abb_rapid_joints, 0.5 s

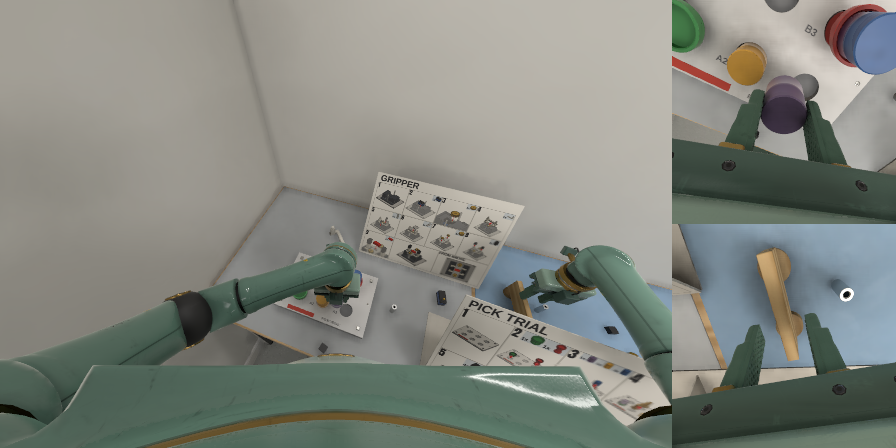R joints 1 48 2 70 78 -93 24, 318 -571 94, 1 1 -100, -22 -98 -2, 40. L joints 32 9 -72 90 69 -113 103, 312 -2 103, 0 0 -100, -7 -100 0, 38. Torso joints 510. Base. Head 0 53. Camera 97 -1 738, 60 0 -80, 0 -100 0
T_ROB_R: MoveAbsJ [0.7,47.9,2.4,70.5,78.0,-92.8,23.9], vmax, fine, tool0;
T_ROB_R: g_MoveTo 39.8;
T_ROB_L: MoveAbsJ [32.4,9.0,-71.7,90.1,68.8,-112.6,102.8], vmax, fine, tool0;
T_ROB_L: g_MoveTo 37.5;
Set_torso [510.3];
Set_base [0.0,0.0,0.0];
Set_head [0.1,53.1];

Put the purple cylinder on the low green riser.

T_ROB_L: MoveAbsJ [32.6,23.8,-66.0,95.9,72.1,-107.8,91.4], vmax, fine, tool0;
T_ROB_L: g_MoveTo 26.6;
Set_base [0.1,0.1,0.0];
Set_head [0.2,53.0];
